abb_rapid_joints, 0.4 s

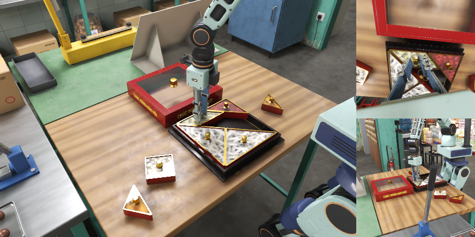R joints -26 43 8 106 -10 32 15, 432 261 66, 0 0 -100, 43 -90 -1, 26. Torso joints 411. Camera -163 701 656, 66 -39 -64, -52 -85 -2
MoveAbsJ [-26.4,42.9,8.0,106.2,-9.9,31.5,15.0], vmax, fine, tool0;
g_MoveTo 26.0;
Set_torso [410.8];

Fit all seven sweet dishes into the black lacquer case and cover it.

MoveAbsJ [-26.0,38.7,10.3,106.3,-10.5,35.9,16.9], vmax, fine, tool0;
g_MoveTo 43.0;
